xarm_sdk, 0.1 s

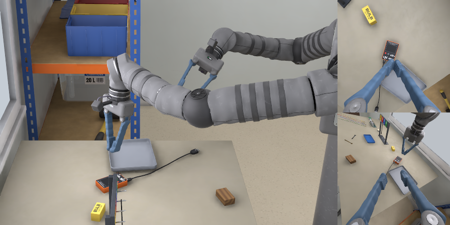R 540 -95 220, 28 82 -49, 90 -5 42, 40. L 693 174 120, 7 13 -99, 87 -49 0, 0. Camera 99 1552 984, 26 -86 -44, -95 -30 3
right.set_servo_cartesian([540.1, -94.6, 219.8, 139.4, -49.4, 119.9])
right.set_gripper_position(274)
left.set_servo_cartesian([692.9, 173.7, 119.9, -179.9, -8.4, 60.5])
left.set_gripper_position(0)

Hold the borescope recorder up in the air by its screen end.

right.set_servo_cartesian([539.8, -94.7, 219.7, 139.3, -49.4, 120.0])
left.set_servo_cartesian([699.0, 195.0, 97.9, -179.9, -8.4, 57.0])
left.set_gripper_position(274)
